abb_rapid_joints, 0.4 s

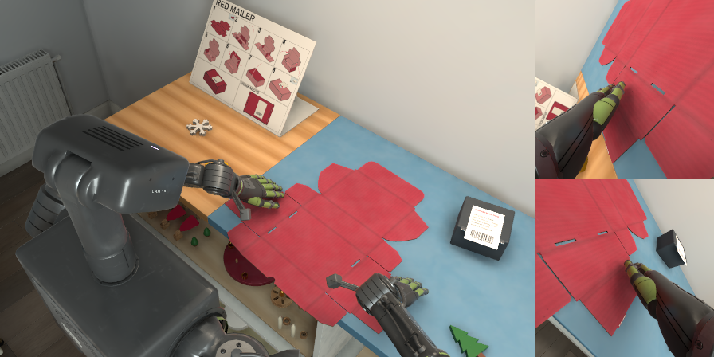R joints 80 59 -106 115 38 -59 59, 468 -265 854, -3 -22 -98, 98 20 -7, 30, tips 56 104 74, 27 143 97, 4 154 102, -18 145 97, -40 123 85. L joints 48 46 -66 113 29 -78 45, 479 190 853, -1 21 -98, -97 23 6, 31, tips 55 -104 74, 26 -145 95, 3 -155 100, -17 -145 97, -40 -123 85. Torso joints 437. Base. Camera -141 -454 1893, 51 47 -72, 68 -74 0
T_ROB_R: MoveAbsJ [79.9,59.5,-105.6,115.0,37.8,-59.5,59.0], vmax, fine, tool0;
T_ROB_R: g_MoveTo 29.8;
T_ROB_R: Set_thumb [55.5,103.7,74.1];
T_ROB_R: Set_index [26.6,143.3,96.8];
T_ROB_R: Set_middle [3.9,153.6,101.8];
T_ROB_R: Set_ring [-17.8,144.5,97.4];
T_ROB_R: Set_little [-40.1,122.6,84.9];
T_ROB_L: MoveAbsJ [48.2,45.6,-66.0,113.2,29.0,-78.1,45.2], vmax, fine, tool0;
T_ROB_L: g_MoveTo 31.2;
T_ROB_L: Set_thumb [55.1,-103.6,74.2];
T_ROB_L: Set_index [25.8,-145.1,95.3];
T_ROB_L: Set_middle [2.8,-154.5,100.3];
T_ROB_L: Set_ring [-17.5,-144.7,96.9];
T_ROB_L: Set_little [-40.2,-122.9,85.2];
Set_torso [437.2];
Set_base [0.0,0.0,0.0];

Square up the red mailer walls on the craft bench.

T_ROB_R: MoveAbsJ [80.3,63.0,-107.4,118.0,37.0,-58.7,58.8], vmax, fine, tool0;
T_ROB_R: g_MoveTo 27.2;
T_ROB_R: Set_thumb [56.3,104.1,74.2];
T_ROB_R: Set_index [26.1,141.5,98.8];
T_ROB_R: Set_middle [5.2,149.6,106.3];
T_ROB_R: Set_ring [-17.7,144.2,97.9];
T_ROB_R: Set_little [-39.7,123.2,84.7];
T_ROB_L: MoveAbsJ [46.9,44.9,-66.9,116.8,27.6,-81.8,48.1], vmax, fine, tool0;
T_ROB_L: g_MoveTo 28.9;
T_ROB_L: Set_thumb [55.6,-103.5,74.6];
T_ROB_L: Set_index [25.9,-143.2,97.6];
T_ROB_L: Set_middle [7.4,-152.2,103.1];
T_ROB_L: Set_ring [-17.4,-144.7,96.9];
T_ROB_L: Set_little [-40.3,-122.9,85.1];
Set_torso [438.1];
